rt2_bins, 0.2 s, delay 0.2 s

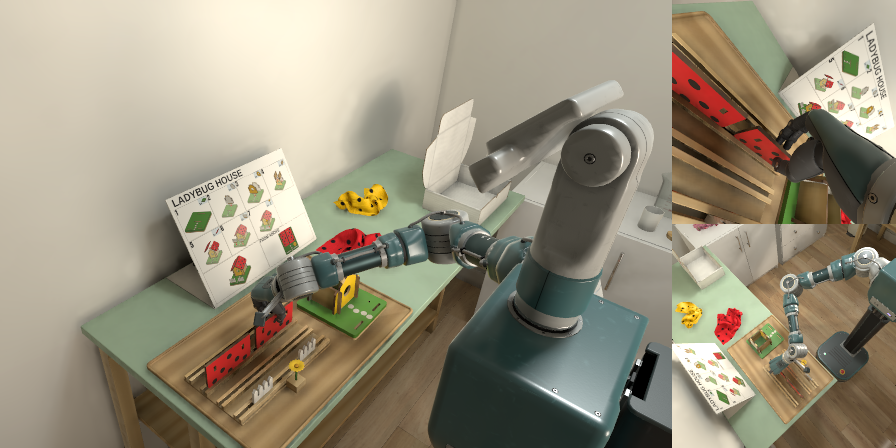R 605 -143 79, 0 -30 -95, 100 2 -1, 18, tips 15 31 124, 24 63 126, 6 64 125, -10 40 66, -22 39 60. Base. Camera -3 489 903, 49 -68 -54, -78 -62 7

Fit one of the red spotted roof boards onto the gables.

0 128 128 127 128 128 128 215 128 124 129 128 129 128 128 128 128 127 128 129 128 128 129 128 128 128
